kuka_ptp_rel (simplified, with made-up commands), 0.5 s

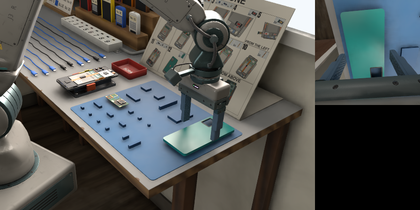R joints 52 18 0 108 0 53 -35, 338 -365 36, 0 0 -100, 30 95 0, 86. Torso joints 389. Camera -329 -668 509, 73 46 -50, 55 -84 3

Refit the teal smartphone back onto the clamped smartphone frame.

PTP_REL {A1 0.17, A2 0.79, A3 -0.15, A4 0.54, A5 0.07, A6 -1.32, A7 -0.35}
